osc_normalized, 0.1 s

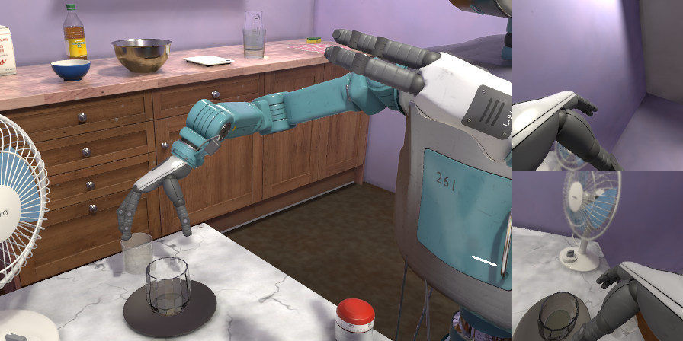R 576 -314 131, 15 34 -93, 92 -40 -1, 92, tips 15 -7 124, 21 101 126, 4 100 126. L 472 98 484, -4 -100 9, -94 1 -34, 96, tips 15 12 123, 21 -106 124, 4 -106 125. Camera 828 447 561, -48 -80 -37, -86 51 1

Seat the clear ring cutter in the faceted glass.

[0.010, -0.116, -0.011, -0.098, 0.044, -0.006, -0.91, 0.000, 0.000, 0.000, 0.000, 0.000, 0.000, 0.000, 0.000, 0.000, 0.000, 0.000, 0.000, 0.000, 0.000, 0.000, -1.00, 0.000, 0.000, 0.000, 0.000, 0.000, 0.000, 0.000, 0.000, 0.000]
